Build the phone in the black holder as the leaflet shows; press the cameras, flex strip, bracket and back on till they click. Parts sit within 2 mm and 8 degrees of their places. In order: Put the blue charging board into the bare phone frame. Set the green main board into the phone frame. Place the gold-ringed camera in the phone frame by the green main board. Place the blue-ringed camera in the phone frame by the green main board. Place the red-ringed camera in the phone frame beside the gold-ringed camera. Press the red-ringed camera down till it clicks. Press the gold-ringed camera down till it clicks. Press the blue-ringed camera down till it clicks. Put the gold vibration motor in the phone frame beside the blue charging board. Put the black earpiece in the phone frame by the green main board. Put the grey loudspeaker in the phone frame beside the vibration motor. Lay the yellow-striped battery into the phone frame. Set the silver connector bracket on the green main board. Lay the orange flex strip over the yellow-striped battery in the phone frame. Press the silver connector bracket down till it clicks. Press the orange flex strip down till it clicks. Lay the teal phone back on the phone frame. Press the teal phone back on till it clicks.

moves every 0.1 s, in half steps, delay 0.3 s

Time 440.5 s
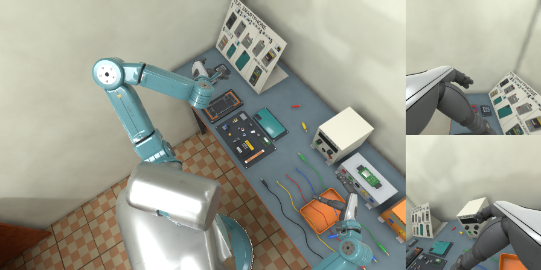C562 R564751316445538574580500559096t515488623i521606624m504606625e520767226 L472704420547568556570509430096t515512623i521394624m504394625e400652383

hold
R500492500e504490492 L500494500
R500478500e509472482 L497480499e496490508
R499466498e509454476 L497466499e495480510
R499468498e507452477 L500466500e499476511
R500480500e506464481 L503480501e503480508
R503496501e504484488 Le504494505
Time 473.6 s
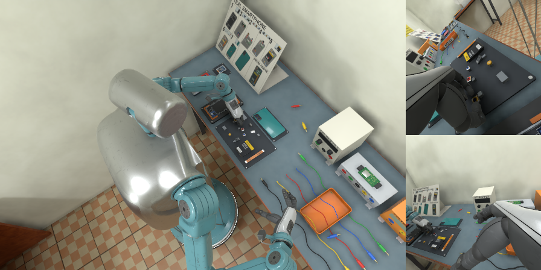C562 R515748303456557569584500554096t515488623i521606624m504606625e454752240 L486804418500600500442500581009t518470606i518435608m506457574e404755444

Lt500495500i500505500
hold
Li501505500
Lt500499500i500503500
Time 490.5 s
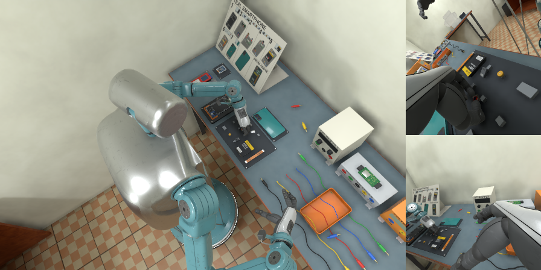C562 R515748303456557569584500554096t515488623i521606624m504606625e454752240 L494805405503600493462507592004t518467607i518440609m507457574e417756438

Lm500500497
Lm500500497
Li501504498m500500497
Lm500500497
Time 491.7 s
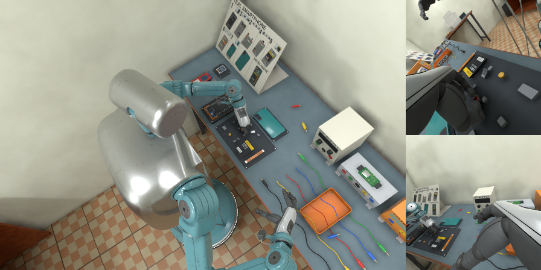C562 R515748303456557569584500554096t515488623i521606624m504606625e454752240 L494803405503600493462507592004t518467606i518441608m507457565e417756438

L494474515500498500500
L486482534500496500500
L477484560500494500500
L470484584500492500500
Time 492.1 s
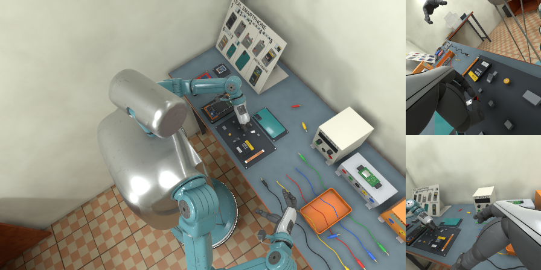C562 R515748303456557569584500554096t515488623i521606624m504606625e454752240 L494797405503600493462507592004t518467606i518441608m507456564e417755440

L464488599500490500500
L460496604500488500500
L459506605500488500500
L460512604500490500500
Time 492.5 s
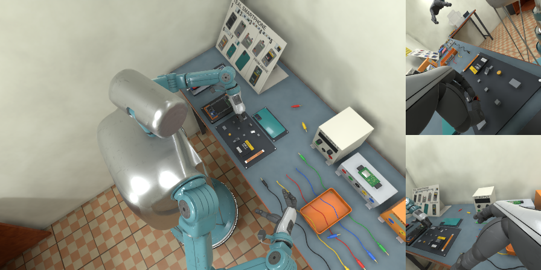C562 R515748303456557569584500554096t515488623i521606624m504606625e454752240 L489793419503600494458507590004t518467606i518441608m507456564e411752445

L464518596501490502500
L468520582501492502500
L478520559500494500500
L486516540500496500500
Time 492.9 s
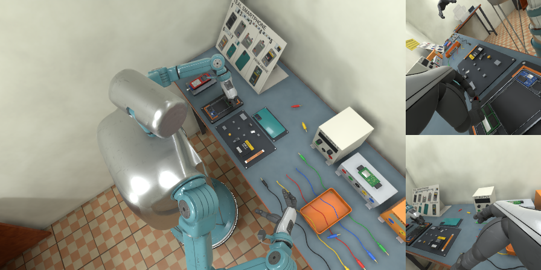C562 R515748303456557569584500554096t515488623i521606624m504606625e454752240 L480795440504600494451508587004t518467606i518441608m507456564e402748451

L494510521
hold
hold
hold
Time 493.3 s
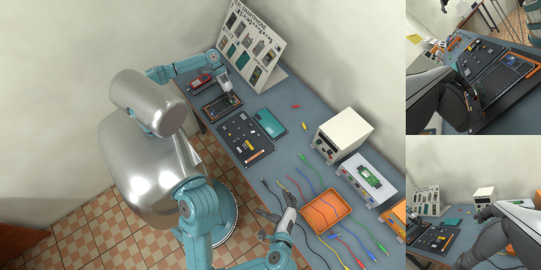C562 R515748303456557569584500554096t515488623i521606624m504606625e454752240 L476798452504600494447508585004t518467606i518441608m507456564e399746453

hold
L502504499500498500500
L500510497
L500514497502498499500
L502512499
L500508500
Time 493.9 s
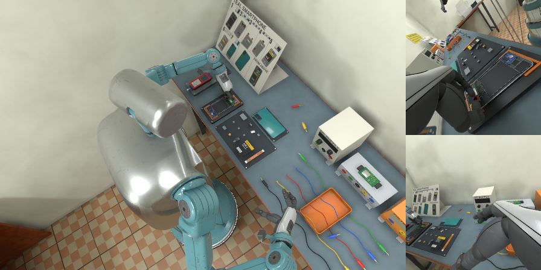C562 R515748303456557569584500554096t515488623i521606624m504606625e454752240 L476799452504600494447507584004t518467606i518441608m507456564e399746453

L500506500t499499499
Lt500499500i500501500
Lt500501500i500499500
Lt500502500i500498500
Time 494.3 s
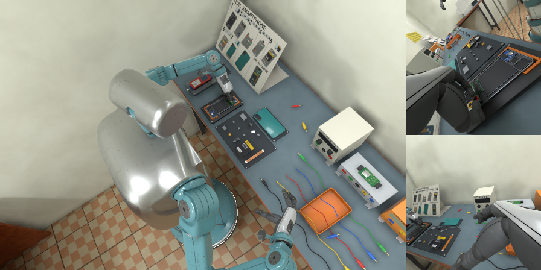C562 R515748303456557569584500554096t515488623i521606624m504606625e454752240 L476801452505600495446507584004t518467606i518441608m507456564e399747452

Lt500503500i500497500
Lt500502500i499496500m500501504
Lm500500506
Lm500500506
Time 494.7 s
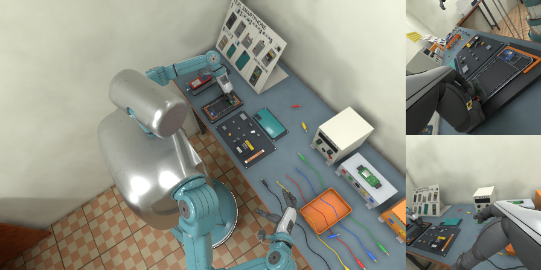C562 R515748303456557569584500554096t515488623i521606624m504606625e454752240 L476801452504600495446507584005t518468606i518440608m507456564e399747452

Lm499500506
hold
hold
L500494500m500500502
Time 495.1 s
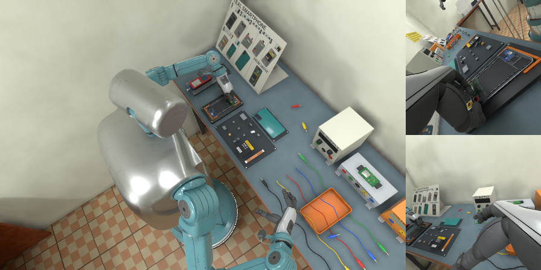C562 R515748303456557569584500554096t515488623i521606624m504606625e454752240 L476801452505600495446507584009t518470606i518436608m507456569e399747452

L500486500t500497500i501504499
L500478500t500495500i501506499
L500476500501500502500
L499482498507500505500i500505500
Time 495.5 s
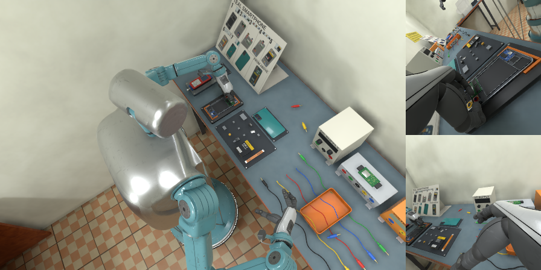C562 R515748303456557569584500554096t515488623i521606624m504606625e454752240 L476801452504600495446507584009t518470606i517436608m506457573e399747452

L497490500511502507500
L497496500509502505500t499499500
Lt500498500i500501500
Lt500498500
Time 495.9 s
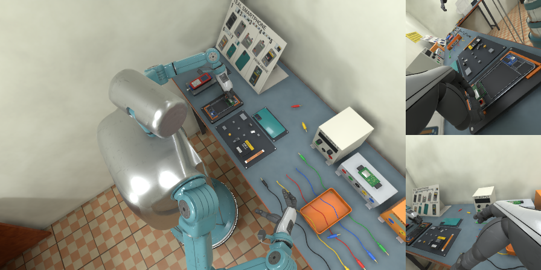C562 R515748303456557569584500554096t515488623i521606624m504606625e454752240 L476797452503600496446505584001t518466606i518442608m506457574e398746454

Lt500500499i500502499m500500499
Lt500499498i501504498m500500497
L500504500498500501500t500501500i500501500m500499500
L502512499t500498499i500502499m500499500
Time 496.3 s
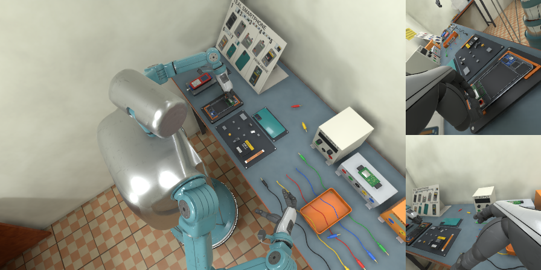C562 R515748303456557569584500554096t515488623i521606624m504606625e454752240 L476796452501600501447500585000t518463607i518443608m506457574e398745454

L502518499t500499501i500498501m500500502
L500516500
L498514501
L500514500
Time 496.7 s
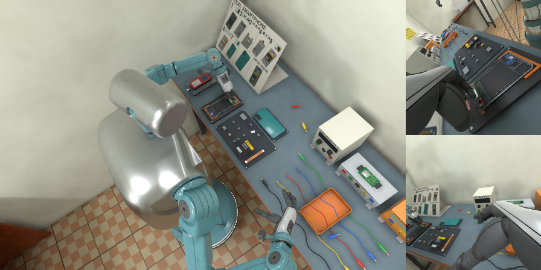C562 R515748303456557569584500554096t515488623i521606624m504606625e454752240 L476798452500600500447500585000t518463605i519445607m506456573e399745454

L502514499
L502514499
L500516500i499500501
L498520501
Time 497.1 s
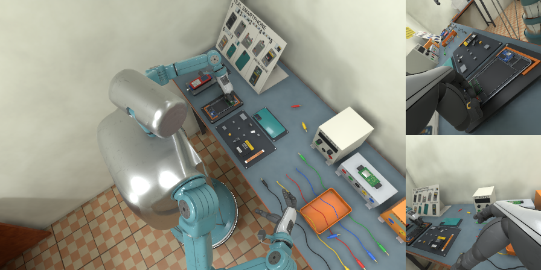C562 R515748303456557569584500554096t515488623i521606624m504606625e454752240 L476801452500600500447500585000t518462606i519444607m506457574e399746453

Li499500500
L500518500t500498500i500502500m500500497
L500514500
L500506500m500500497
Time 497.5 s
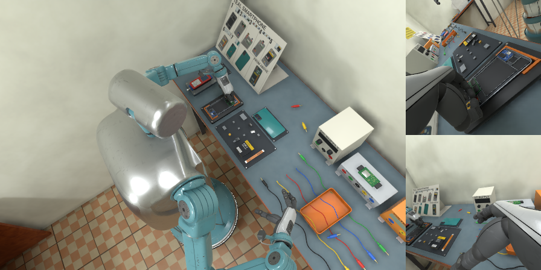C562 R515748303456557569584500554096t515488623i521606624m504606625e454752240 L476801452501600500447500585000t517462605i519445606m506457574e399747453

L498498501m500500497
L500488503e499490508
L498480501t500498500i500501500m500500497
L500476500t500502501i499497501m500500502
L508484504m500499504
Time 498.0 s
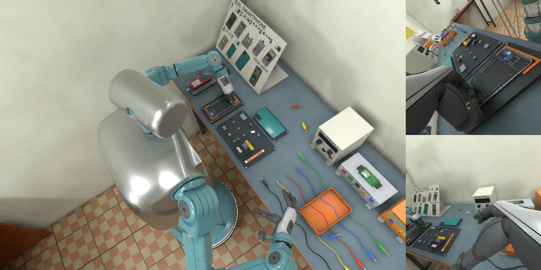C562 R515748303456557569584500554096t515488623i521606624m504606625e454752240 L476801452500600500447500585000t517461605i519446606m506456571e399747453

L523498515t500502501
L525508516m500500502
L515514509m500500502
L504514502
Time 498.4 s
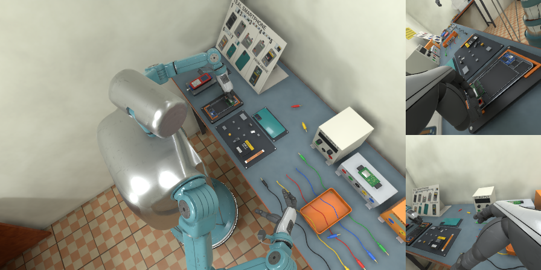C562 R515748303456557569584500554096t515488623i521606624m504606625e454752240 L476797452500600500447500585000t518462606i519444607m506456571e399745454

L498514501m500500501
L500514500
L500516500
L500516500
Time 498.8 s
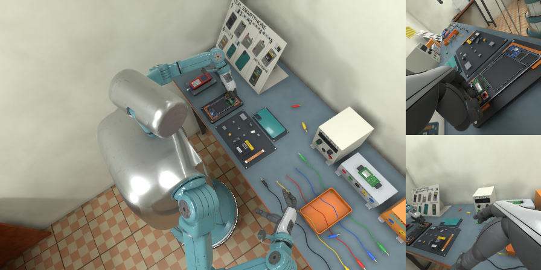C562 R515748303456557569584500554096t515488623i521606624m504606625e454752240 L480800454500600500447500585000t517463606i519443607m506456574e404745453

L497518500t500499500i500501500m500500499
L497520500t501498500i500502500m500500497
hold
L497514500m500500497
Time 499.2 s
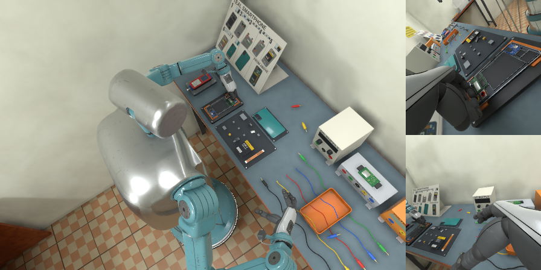C562 R515748303456557569584500554096t515488623i521606624m504606625e454752240 L480801454501600500447500585000t517461605i519444606m507456574e404745453

L497506500m500500497
L497498500
L497490500m500500497
L497480500t500499500m500500497
L500476500t500502502i500498502m500501506
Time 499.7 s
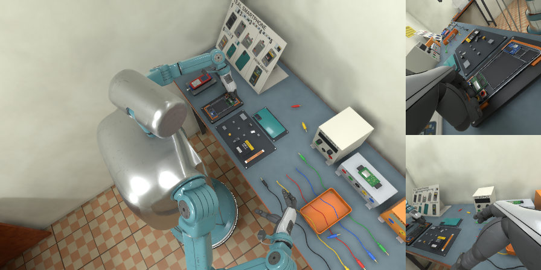C562 R515748303456557569584500554096t515488623i521606624m504606625e454752240 L480801454500600500447500585000t518461604i519445605m507456570e404746453

L508482488
L523490468
L533500455
L534506452
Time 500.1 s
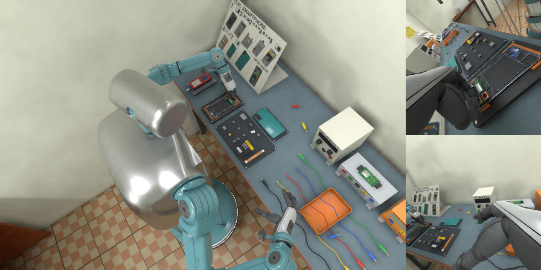C562 R515748303456557569584500554096t515488623i521606624m504606625e454752240 L480798454500600500447500585000t518460605i519446607m507456568e403745454

L524512466
L512514483
L503514497
L500514500
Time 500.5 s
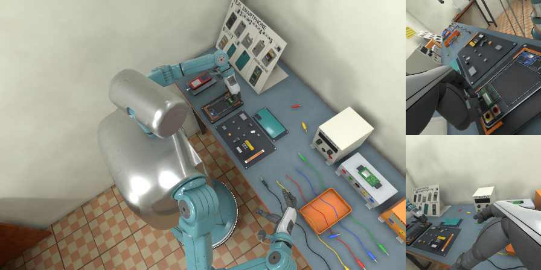C562 R515748303456557569584500554096t515488623i521606624m504606625e454752240 L485798446500600500447500585000t518462607i519444608m507457574e407746452

L500514500
L500516500
L500516500
L499518498t499501501i499500500
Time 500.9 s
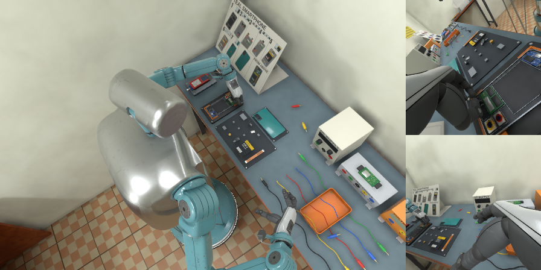C562 R515748303456557569584500554096t515488623i521606624m504606625e454752240 L487800444500600500447500585000t518462607i519444608m507457574e409748450

L499518498
Lt499501502
L500514500t500502501
L500506500t500500501i500502500m500500498
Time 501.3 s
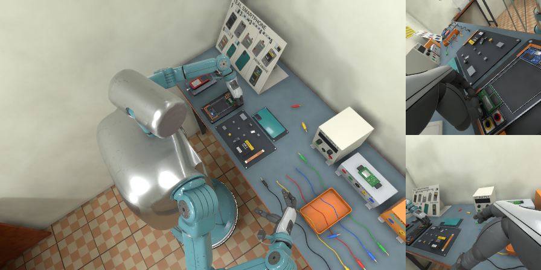C562 R515748303456557569584500554096t515488623i521606624m504606625e454752240 L487802444501600500447500585000t518462605i519444607m507457574e409748450

L500498500t500499500i500503499m500500497
L498488501m500500497
L498480501t500498500m500500497
L498476501t500501502i500498501m499500502
L500476500
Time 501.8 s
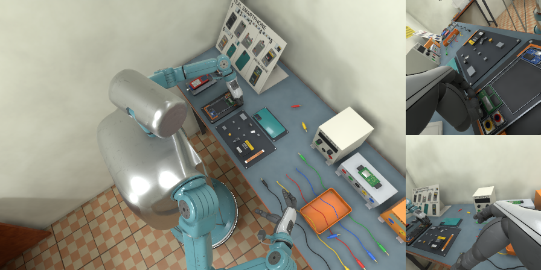C562 R515748303456557569584500554096t515488623i521606624m504606625e454752240 L487802444500600500447500585000t518462605i519445607m507457573e409748450

L500476500
L500482500m500499502
L500490500
hold
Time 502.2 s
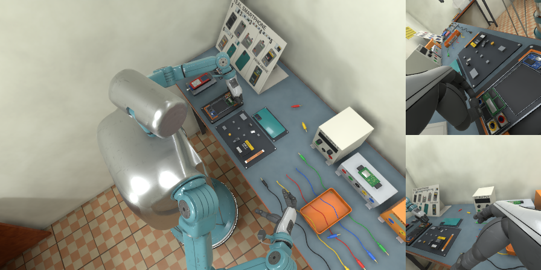C562 R515748303456557569584500554096t515488623i521606624m504606625e454752240 L487797444500600500447500585000t518462606i519445607m506457573e408747451

hold
hold
L497498490498496501500t500506500i499494500
L495494478498490501500
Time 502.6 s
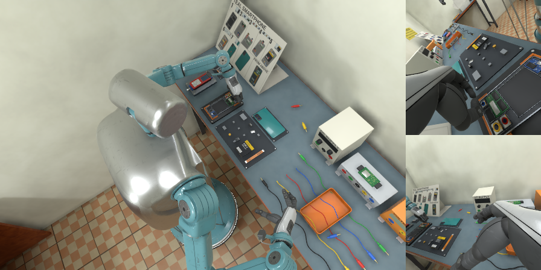C562 R515748303456557569584500554096t515488623i521606624m504606625e454752240 L487795444500600500447500585000t518462606i519444608m506456574e408746452

L493490459500480500500i499495500
L489488445500472500500
L486490434499468498500
L485492430499468498500
L483496429500466500500
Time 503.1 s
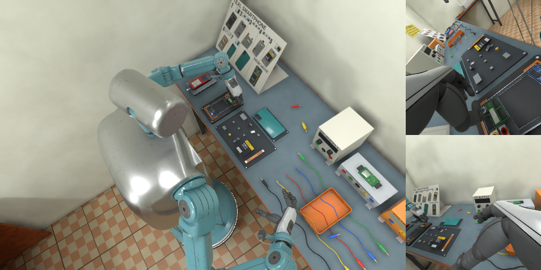C562 R515748303456557569584500554096t515488623i521606624m504606625e454752240 L486793440500600500441500580005t518468606i518438608m506456575e405747452

L485500430498466501500
L486506429498466501500
L486508429500466500500
L486512429500466500500
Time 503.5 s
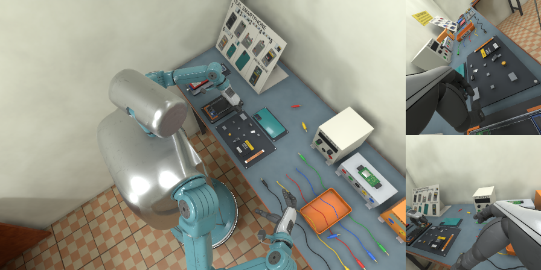C562 R515748303456557569584500554096t515488623i521606624m504606625e454752240 L483792426500600500424500564006t518468606i518438608m506456575e396751449

L485514430500466500500
L487516436500468500500
L489516445500472500500
L493514459500480500500
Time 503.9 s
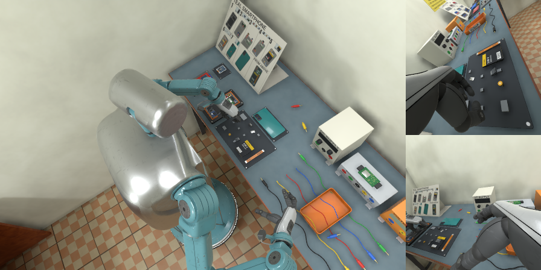C562 R515748303456557569584500554096t515488623i521606624m504606625e454752240 L480793411500600500410500544006t518468606i518438608m506456575e391757442

L496510475500488500500
L498506488500494500500
hold
hold
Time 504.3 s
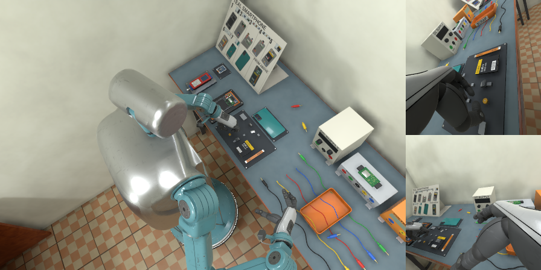C562 R515748303456557569584500554096t515488623i521606624m504606625e454752240 L478796400500600500403500525006t518468606i518438608m506456575e389764431

hold
L498510501
L498520501
L500524500
L500520500
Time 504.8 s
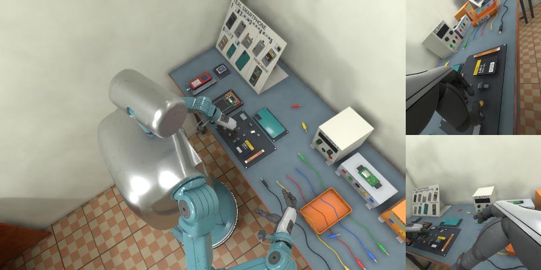C562 R515748303456557569584500554096t515488623i521606624m504606625e454752240 L477797398500600499403500523006t518468606i518438608m506456575e388765430

L500516500
L500510500
L500506500
L500504500
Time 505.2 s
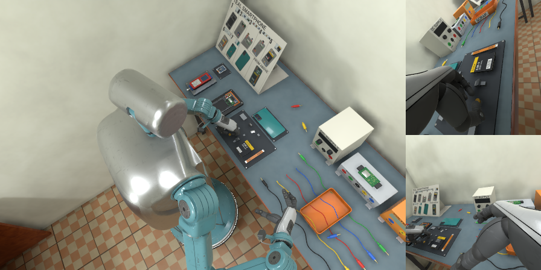C562 R515748303456557569584500554096t515488623i521606624m504606625e454752240 L477801398500600500403500523006t518468606i518438608m506456575e387765429

hold
hold
Lt499497500i500503500
Lt500495500i501505500
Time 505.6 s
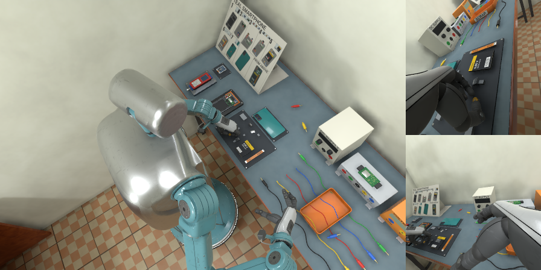C562 R515748303456557569584500554096t515488623i521606624m504606625e454752240 L477803398500600500403500523006t518468606i518438608m506456575e387765429

Li501505500
Lt500497500i500505500
Lt500503500i500501500
Lt500501498i500502498m500500498
Lt500500498m500500497
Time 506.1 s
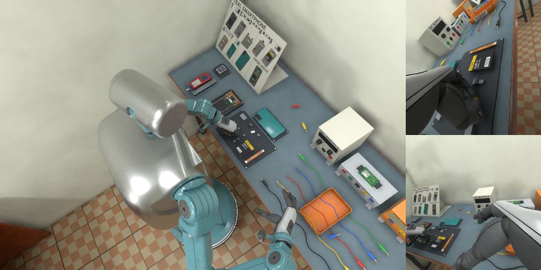C562 R515748303456557569584500554096t515488623i521606624m504606625e454752240 L477803398500600500403500523001t518464607i519442608m506456575e387765429

Lt500498499i500503499m500500497
Lm500500497
Lm500500497
Lt500497499m500500497
